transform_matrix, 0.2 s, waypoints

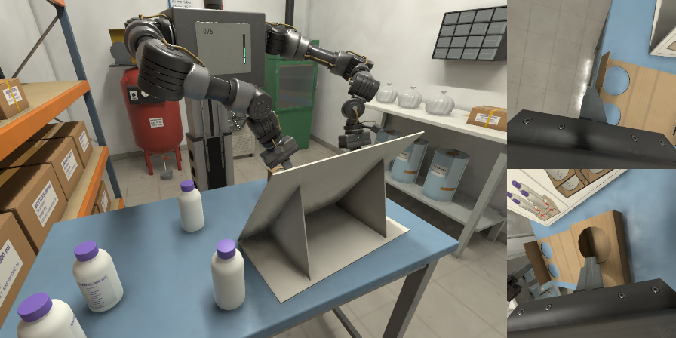R 489 45 916, 25 43 -87, -15 -87 -47, 0. L 531 317 895, 31 -5 -95, -17 -99 0, 0. Base. Camera 1019 -436 1294, -76 47 -45, 53 85 -1
right matrix: 0.955 -0.152 0.254 0.489 -0.252 -0.867 0.429 0.045 0.155 -0.474 -0.867 0.916; gripper: 0.000
left matrix: 0.935 -0.168 0.313 0.531 -0.160 -0.986 -0.049 0.317 0.317 -0.004 -0.948 0.895; gripper: 0.000
base: 0.000 0.000 0.000

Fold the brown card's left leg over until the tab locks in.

right matrix: 0.956 -0.154 0.251 0.490 -0.251 -0.871 0.422 0.045 0.154 -0.466 -0.871 0.906
left matrix: 0.943 -0.167 0.289 0.533 -0.129 -0.981 -0.146 0.323 0.308 0.101 -0.946 0.907; gripper: 0.025
